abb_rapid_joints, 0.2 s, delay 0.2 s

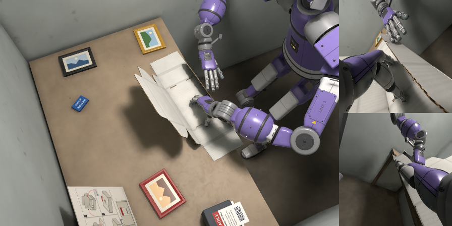R joints 26 59 -44 111 102 -32 -72, 328 -126 796, 10 32 -94, 25 91 34, 28, tips 56 104 74, 26 141 101, 5 154 102, -19 146 96. L joints 66 38 -72 99 70 -45 -49, 451 28 814, 27 -4 -96, 5 100 -2, 96, tips 14 11 123, 22 -106 124, 4 -106 125, -13 -107 122. Torso joints 466. Base. Camera 835 549 2092, -18 -41 -90, -91 41 0
T_ROB_R: MoveAbsJ [26.0,59.1,-43.9,110.6,101.8,-31.8,-71.9], vmax, fine, tool0;
T_ROB_R: g_MoveTo 28.5;
T_ROB_R: Set_thumb [55.9,103.7,74.3];
T_ROB_R: Set_index [26.3,140.7,100.6];
T_ROB_R: Set_middle [4.6,153.6,101.7];
T_ROB_R: Set_ring [-19.3,146.0,95.8];
T_ROB_L: MoveAbsJ [66.1,38.1,-71.6,98.7,69.6,-45.2,-48.7], vmax, fine, tool0;
T_ROB_L: g_MoveTo 96.0;
T_ROB_L: Set_thumb [13.5,11.2,123.1];
T_ROB_L: Set_index [21.7,-106.0,124.1];
T_ROB_L: Set_middle [3.7,-106.2,125.3];
T_ROB_L: Set_ring [-12.5,-106.9,121.5];
Set_torso [465.9];
Set_base [0.0,0.0,0.0];

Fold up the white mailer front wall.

T_ROB_R: MoveAbsJ [18.7,59.8,-39.8,112.4,109.6,-29.8,-81.0], vmax, fine, tool0;
T_ROB_R: Set_thumb [55.9,103.6,74.3];
T_ROB_R: Set_index [26.4,143.0,97.3];
T_ROB_R: Set_middle [4.7,153.7,101.6];
T_ROB_R: Set_ring [-22.1,139.1,102.8];
T_ROB_L: MoveAbsJ [65.6,38.3,-71.6,98.5,70.1,-44.6,-49.0], vmax, fine, tool0;
T_ROB_L: Set_thumb [25.0,8.2,124.1];
T_ROB_L: Set_index [22.7,-106.7,124.3];
T_ROB_L: Set_middle [4.3,-105.8,124.9];
